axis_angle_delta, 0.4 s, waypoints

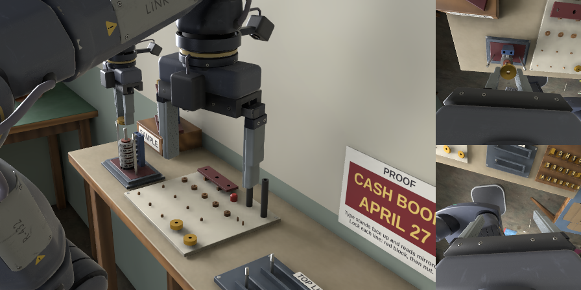R 232 -305 300, 0 0 -100, 0 -100 0, 110. L 555 205 139, 0 0 -100, -32 -95 0, 35. Camera -198 -657 567, 72 56 -41, 62 -79 0

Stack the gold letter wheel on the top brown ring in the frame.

right position: 0.0 0.0 0.0; rotation: -0.16 -0.99 -0.02 0.1
left position: 0.2 0.4 -0.9; rotation: 0.14 -0.66 -0.73 0.5; gripper: 0.1
